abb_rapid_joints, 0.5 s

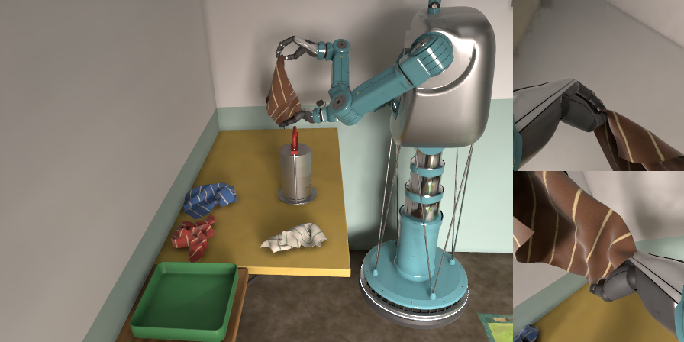R joints 24 2 -47 79 -56 -44 148, 580 11 172, 71 61 -34, 68 -72 12, 0, tips 15 42 123, 21 53 125, 5 53 124. L joints 55 1 -60 104 -47 -93 58, 565 30 455, 83 25 -50, -48 -14 -86, 0, tips 16 -42 122, 21 -56 124, 4 -57 124. Torso joints 391. Base. Camera 118 1585 865, 31 -82 -48, -95 -31 -8
T_ROB_R: MoveAbsJ [23.8,2.0,-47.1,78.7,-56.5,-43.8,148.0], vmax, fine, tool0;
T_ROB_R: g_MoveTo 0.0;
T_ROB_R: Set_thumb [15.0,42.4,122.6];
T_ROB_R: Set_index [20.5,53.3,124.8];
T_ROB_R: Set_middle [4.7,52.6,124.2];
T_ROB_L: MoveAbsJ [55.2,1.3,-60.0,104.1,-47.0,-93.1,58.0], vmax, fine, tool0;
T_ROB_L: g_MoveTo 0.0;
T_ROB_L: Set_thumb [16.2,-41.9,122.0];
T_ROB_L: Set_index [21.1,-56.2,124.4];
T_ROB_L: Set_middle [4.3,-56.7,124.4];
Set_torso [391.3];
Set_base [0.0,0.0,0.0];

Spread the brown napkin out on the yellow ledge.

T_ROB_R: MoveAbsJ [26.6,11.2,-50.8,86.6,-53.6,-43.7,133.4], vmax, fine, tool0;
T_ROB_R: Set_thumb [16.5,52.2,118.9];
T_ROB_R: Set_index [20.5,44.3,121.8];
T_ROB_R: Set_middle [4.0,50.6,122.8];
T_ROB_L: MoveAbsJ [52.1,10.2,-57.8,113.5,-40.3,-85.6,57.8], vmax, fine, tool0;
T_ROB_L: g_MoveTo 0.2;
T_ROB_L: Set_thumb [16.2,-47.0,120.5];
T_ROB_L: Set_index [20.7,-51.0,122.3];
T_ROB_L: Set_middle [4.5,-55.1,123.5];
Set_torso [390.4];
Set_base [0.1,0.2,0.0];
